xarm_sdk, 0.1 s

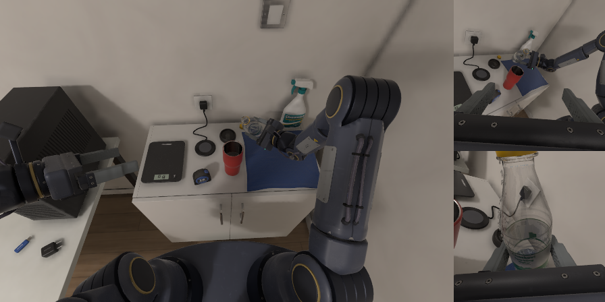R 603 -136 156, 75 59 -30, 63 -50 60, 60. L 293 209 399, 54 -75 -38, -62 -66 43, 110. Camera 46 -4 746, 60 -3 -80, -5 -100 0
right.set_servo_cartesian([602.7, -136.5, 156.2, 116.6, -48.2, 107.5])
right.set_gripper_position(461)
left.set_servo_cartesian([292.9, 209.1, 399.2, 131.6, -55.3, -0.3])
left.set_gripper_position(850)

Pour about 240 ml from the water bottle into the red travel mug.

right.set_servo_cartesian([577.9, -158.2, 159.8, 128.1, -57.3, 96.9])
right.set_gripper_position(385)
left.set_servo_cartesian([292.8, 209.4, 399.2, 131.6, -55.4, -0.3])
